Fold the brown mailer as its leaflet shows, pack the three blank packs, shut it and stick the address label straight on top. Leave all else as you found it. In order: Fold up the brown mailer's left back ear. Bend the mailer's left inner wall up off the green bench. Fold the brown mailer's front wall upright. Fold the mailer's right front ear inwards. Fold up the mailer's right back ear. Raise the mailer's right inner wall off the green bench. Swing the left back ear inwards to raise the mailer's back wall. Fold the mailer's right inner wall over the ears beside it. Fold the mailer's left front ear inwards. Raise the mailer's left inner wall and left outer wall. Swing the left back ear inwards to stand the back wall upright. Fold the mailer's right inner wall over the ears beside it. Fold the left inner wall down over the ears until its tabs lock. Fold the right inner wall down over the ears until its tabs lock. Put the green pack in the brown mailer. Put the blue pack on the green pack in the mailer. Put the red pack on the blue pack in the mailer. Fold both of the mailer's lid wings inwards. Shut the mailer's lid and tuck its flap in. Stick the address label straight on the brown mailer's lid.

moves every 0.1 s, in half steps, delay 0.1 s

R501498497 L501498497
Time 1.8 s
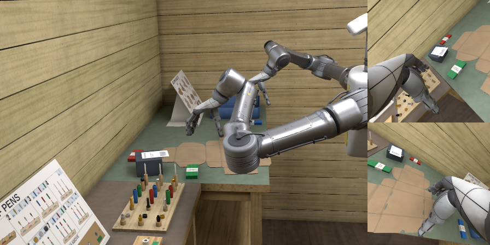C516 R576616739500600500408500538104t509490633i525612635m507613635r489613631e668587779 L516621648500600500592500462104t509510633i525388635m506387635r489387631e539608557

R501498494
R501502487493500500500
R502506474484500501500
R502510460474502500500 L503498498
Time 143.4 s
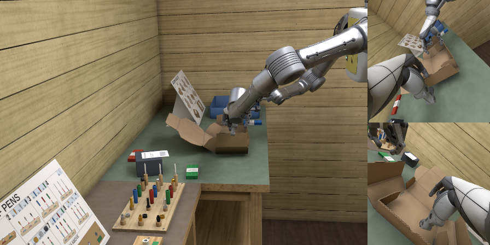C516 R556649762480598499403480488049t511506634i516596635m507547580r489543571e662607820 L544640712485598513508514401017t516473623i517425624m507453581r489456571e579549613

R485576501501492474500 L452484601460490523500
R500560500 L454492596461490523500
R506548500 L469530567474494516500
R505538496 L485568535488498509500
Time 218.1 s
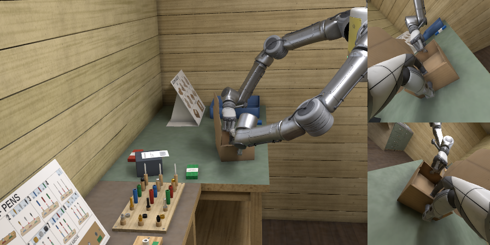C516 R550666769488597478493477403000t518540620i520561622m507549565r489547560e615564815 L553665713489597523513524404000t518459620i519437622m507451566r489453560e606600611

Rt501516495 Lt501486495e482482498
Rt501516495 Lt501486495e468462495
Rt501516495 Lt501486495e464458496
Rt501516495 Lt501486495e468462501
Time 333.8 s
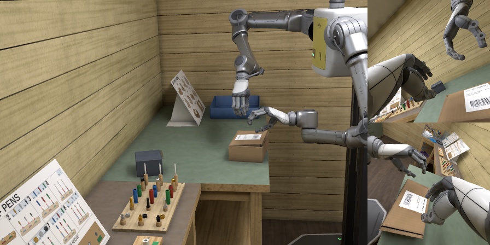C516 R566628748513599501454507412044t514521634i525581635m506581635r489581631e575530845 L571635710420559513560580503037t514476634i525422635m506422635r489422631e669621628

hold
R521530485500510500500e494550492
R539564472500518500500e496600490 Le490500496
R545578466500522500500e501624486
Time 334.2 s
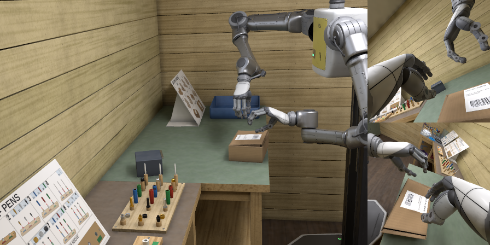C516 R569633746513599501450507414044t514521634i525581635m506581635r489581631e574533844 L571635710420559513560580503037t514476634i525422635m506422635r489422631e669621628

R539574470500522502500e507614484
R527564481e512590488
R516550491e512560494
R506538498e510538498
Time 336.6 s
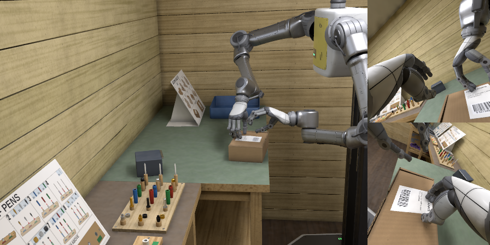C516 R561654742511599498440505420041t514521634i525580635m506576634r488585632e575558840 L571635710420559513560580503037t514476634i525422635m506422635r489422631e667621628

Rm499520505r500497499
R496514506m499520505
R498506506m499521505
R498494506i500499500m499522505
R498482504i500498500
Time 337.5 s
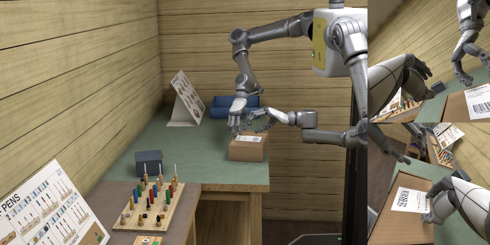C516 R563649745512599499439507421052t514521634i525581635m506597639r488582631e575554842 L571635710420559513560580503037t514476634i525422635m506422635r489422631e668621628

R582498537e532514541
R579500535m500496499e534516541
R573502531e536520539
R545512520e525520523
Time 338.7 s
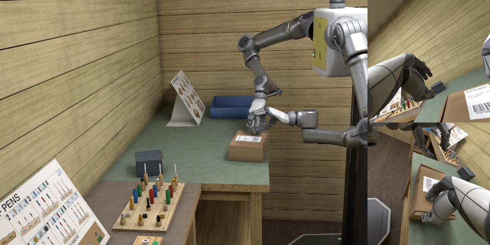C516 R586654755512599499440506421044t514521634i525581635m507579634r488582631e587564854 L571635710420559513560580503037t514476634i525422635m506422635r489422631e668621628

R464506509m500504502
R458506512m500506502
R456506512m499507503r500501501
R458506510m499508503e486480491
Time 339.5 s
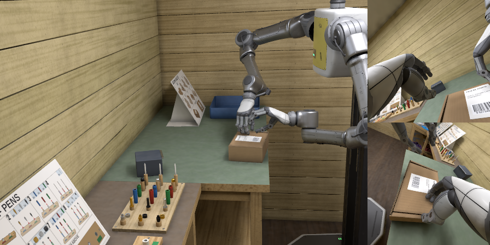C516 R572654757512599499440506420042t514521634i525580635m507577634r489579631e584557853 L571635710420559513560580503037t514476634i525422635m506422635r489422631e667621628

Rm499512504r500504501
Rm499513504r500504501
Rm499513504
R496508504m499514504 L498498498
R496502504r499504501 L489490484
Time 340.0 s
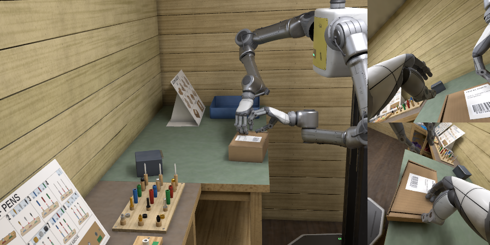C516 R571654757511599499440506420043t514521634i525581635m506578634r489581631e584557853 L571635710420559513560580503037t514476634i525422635m506422635r489422631e667621628

R496494502m499514504 L483480471
R498480500m500513503r499500500 L479476465
R504470494m500509502r500497499 L479476465
R525476463m501496499 L481476465
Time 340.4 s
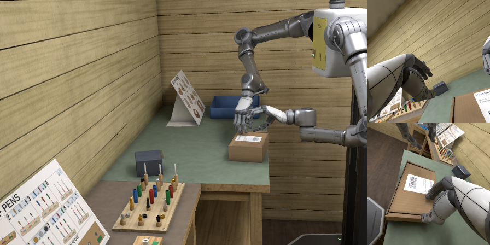C516 R570651757512599499439507421050t514521634i525581635m506592638r488584632e583555854 L567631704420559513560580503037t514476634i525422635m506422635r489422631e666619624

R545490430m501490498e470526451 L483474463
R555498414m500490498e465542433 L481476463
R553502418e471544433 L481478467
R532512451m500498499 L489486480
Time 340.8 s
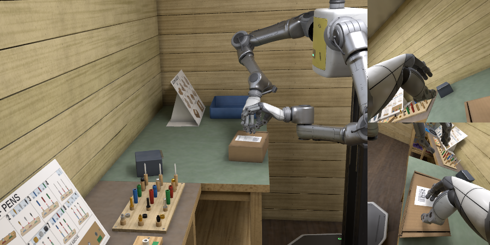C516 R579649743512599499439507421045t514520634i525581635m506582636r488582631e578559845 L562626696420559513560580503037t514476634i525422635m506422635r489422631e664614617

R513520483 L498494494
R504524502
R502520506
R502516502
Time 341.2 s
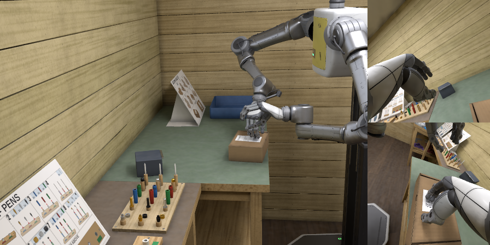C516 R582653739512599500439507421044t514521634i525581635m507581635r488582631e577565839 L561625695420559513560580503037t514476634i525422635m506422635r489422631e663612615

R502512500
R502512502
R502510504500500498500m500502502
hold
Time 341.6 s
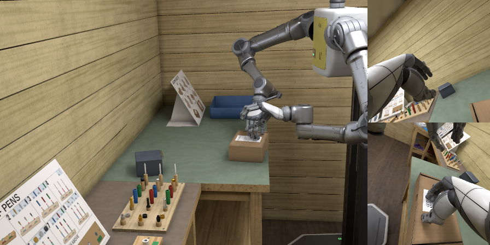C516 R582654738511599499440506421043t514521634i525580635m507579634r488580631e578567839 L561625695420559513560580503037t514476634i525422635m506422635r489422631e663613616

Rm500503503
R504510504m500504503r501502501
hold
R504508504m500505504
R504500504m500506504r500502500
R504488504r500502500
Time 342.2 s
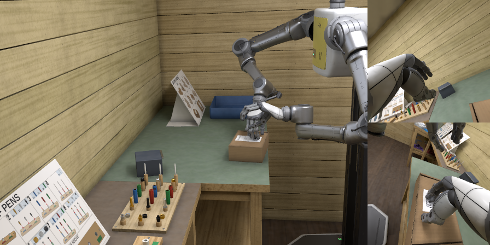C516 R582654738511599498440505420043t514521634i525581635m506579634r489581632e578568840 L561625695420559513560580503037t514476634i525422635m506422635r489422631e663613616

R502478504m500506502r499500500
R506470500502498500500m500502500e486470497
R532480491500488504500m500498498r500499500e490488488
R559496484498478508500m500497498e495512484
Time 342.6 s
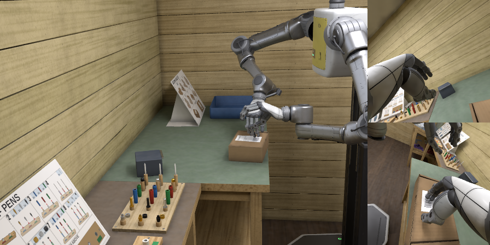C516 R582650739512599499440507420046t514521634i525581635m506585637r488582632e577564840 L561625695420559513560580503037t514476634i525422635m506422635r489422631e663613616

R573504481498474512500m500497499
R573506481500472512500
R565518483500474510500
R553532486498480508500
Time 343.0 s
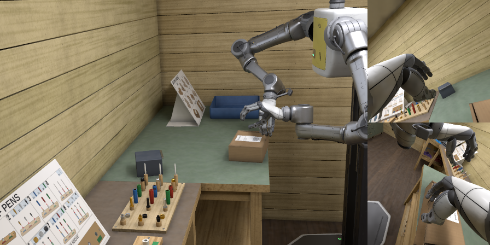C516 R596650735504600500455502411044t514521634i525581635m506581636r489582632e576569835 L561625695420559513560580503037t514476634i525422635m506422635r489422631e663613616

R534556493498490504500e518548487
R512572500500496502500
R492552504
R480520509
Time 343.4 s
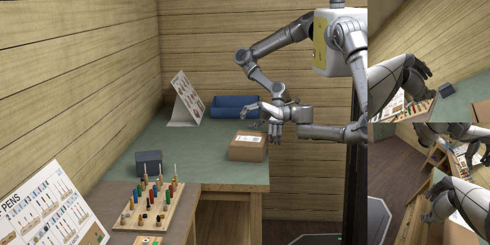C516 R602662733500600500464500407044t514521634i525581635m506581636r489582632e580579832 L561625695420559513560580503037t514476634i525422635m506422635r489422631e663613616

R474502509
R472498509
R466498511
R461498516
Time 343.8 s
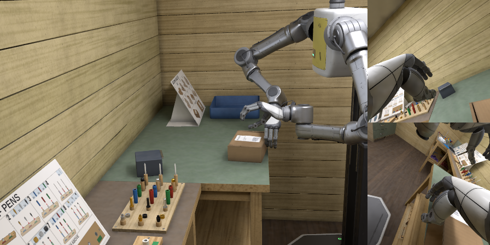C516 R597664734500600500464500407044t514521634i525581635m506581636r489582632e580578834 L561625695420559513560580503037t514476634i525422635m506422635r489422631e663613616

R457500516r499500500e490472510
R459498514
R462498513
R472498511
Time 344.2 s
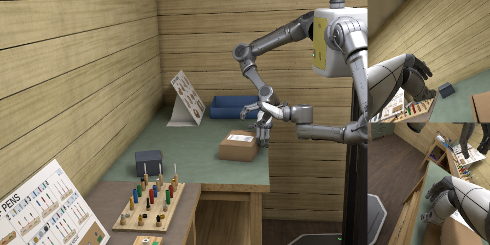C516 R588664737500600500464500407044t514521634i525581635m506581636r489582632e579573836 L561625695420559513560580503037t514476634i525422635m506422635r489422631e663613616

R486498507
hold
Rr500500499
hold
R504494500t500499500i500502500m500502500r500501500 Lt500502500i500499500m500499500r500499500
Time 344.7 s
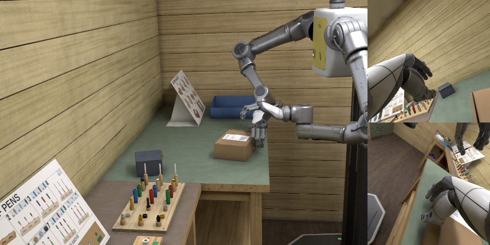C516 R584664739500600500464500407044t514521634i525581635m506581636r488582631e578571837 L561625695420559513560580503037t514476634i525422635m506422635r489422631e663613616

R518464501t499495500i500505500m500505500r500506500 Lt499505500i500495500m500495500r500495500
R530430505t499492500i500508500m500508500r500509500e486454509 Lt499508500i500492500m500492500r500492500
R529416521t498490500i500510500m500510500r500510500e489436522 Lt498510500i500490500m500490500r500490500
R520416539t499492500i500508500m500508500r500507500e497426538 Lt499507500
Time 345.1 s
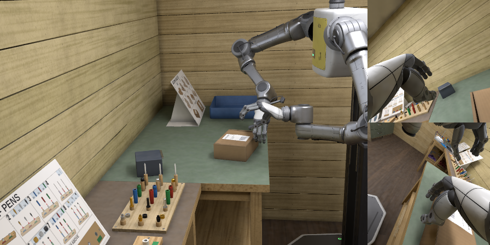C516 R587657739500600500464500407054t513516634i525586635m506586636r488587631e577566839 L561625695420559513560580503047t513481634i525417635m506417635r489417631e663613616

R512424560 L502498502
R509430572
R507434578
R509440574
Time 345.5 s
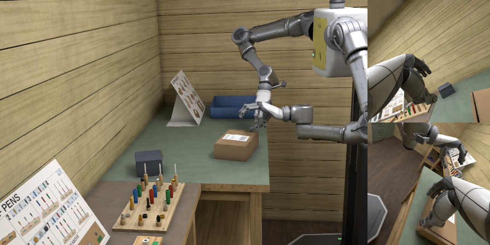C516 R590640750499600500464499407069t512509634i525593635m506594636r488594631e580551851 L561625695420559513560580503060t512487634i525411635m506411635r489410631e663613616

R506462544
hold
R500500502
hold
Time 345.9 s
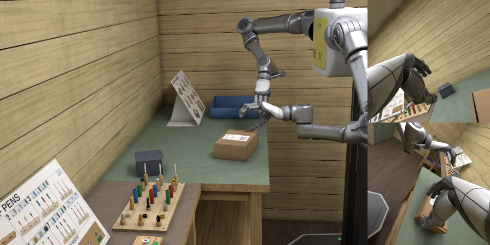C516 R591632760499600499464499407069t512508634i525594635m506594636r488594631e587541860 L561625695420559513560580503061t512487634i525411635m506411635r489410631e663613616

R502498504t500498500i500502500m500502500r500502500 Lt500501500r500499500
R505488520t499495500i500505500m500505500r500506500 L498492496t499504500i500496500m500496500r500496500
R505480536t499492500i500508500m500508500r500509500e525464527 L492486492t499507500i500492500m500492500r500492500
R506476542t498490500i500510500m500510500r500510500 L490484492t498510500i500490500m500490500r500490500
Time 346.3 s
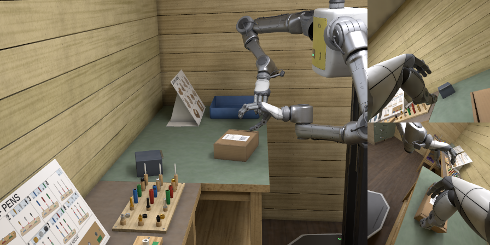C516 R591631762500600500464500407074t511506634i525596635m507596636r488597631e588539862 L560625694420559513560580503063t512489634i525410635m506410635r489409631e663613615

R506476544t498489499i500510500m500511499r500510500 L490486492t498511500i500490500m500490500r500490500
R506476544t499490498m500510499r500510500e533446529 L488484490t498511499i500490500m500490500r500490500
R506478544t499494499i500504500e527440517 L488484490t498510499i499493501m500489500r500490500
R506478542i500504499m500503500e529440519 L488486490t499508499i499494500m500491500r500491500
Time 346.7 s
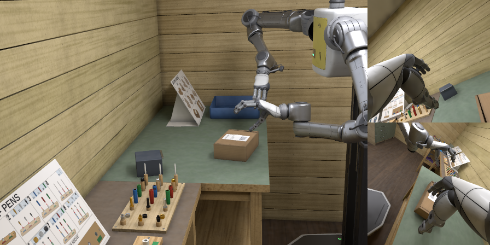C516 R592626771499600500464499407100t509493633i525609635m507609635r488610631e596530869 L558621693420559513560580503090t510502634i525396635m506396635r489395632e661611614

R504476542e535446517 L490486490i500495499
R506476544e539446518 L490484490
R506478540i500503499 L490484490
R505486524 L494490494
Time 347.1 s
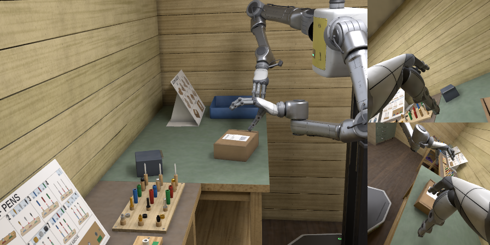C516 R592621781499600499464499407104t509490633i525609636m507612635r488613631e605518874 L554619691420559513560580503104t509510633i525390636m506388636r489387632e659610612

R502494508
hold
hold
hold
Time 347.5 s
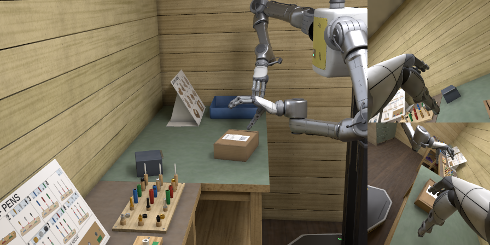C516 R593619784500600500464500407104t509490633i525610636m507612635r488613631e608515875 L553618690420559513560580503104t509510633i525389635m506387636r489387632e658610612

hold
hold
hold
hold
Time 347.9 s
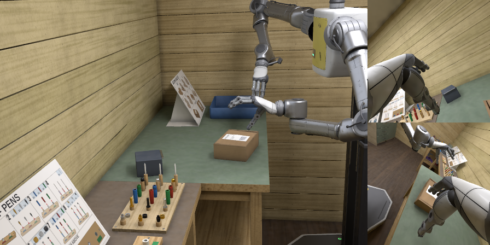C516 R593619784500600500464500407104t509490633i525610636m507612635r488613631e608515875 L553618690420559513560580503104t509510633i525389635m506387636r489387632e658610612

hold
hold
hold
hold
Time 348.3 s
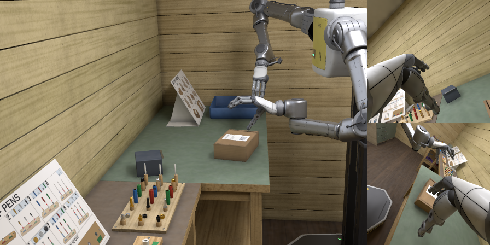C516 R593619784500600500464500407104t509490633i525610636m507612635r488613631e608515875 L553618690420559513560580503104t509510633i525389635m506387636r489387632e658610612

done
